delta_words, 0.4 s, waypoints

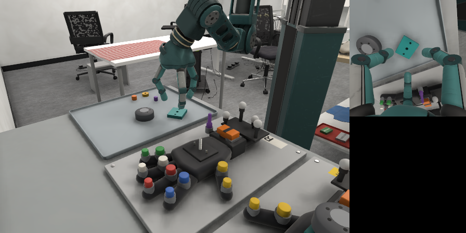R 3 268 619, 1 100 -1, 94 -1 -34, 68, tips 0 -42 152, 36 21 153, -37 21 152. Base. Camera 332, -1 47 88, 100 3 0

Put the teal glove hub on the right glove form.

R left 2 down 6 away 8 tipaway 0 open 1t500500500i501501500m500500500 B500500500
